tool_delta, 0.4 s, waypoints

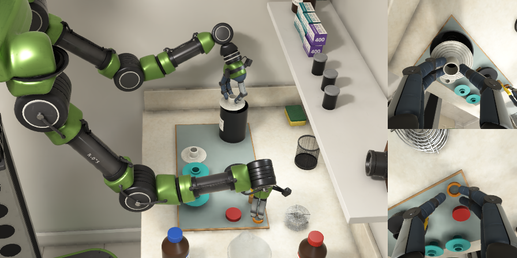R 216 1251 1080, 0 100 0, -34 0 -94, 24, tips 0 -21 146, 12 20 147, -12 20 147. L 146 1109 1479, 0 100 0, 65 0 -76, 22, tips 0 20 145, 12 -20 146, -12 -20 146. Base. Camera 1304, 0 65 76, 100 -1 0

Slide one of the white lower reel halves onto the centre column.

R501503509500500500500t500500500i500500500m500500500 L500500500500500500485t500488496i500510496m500510496 B500500500
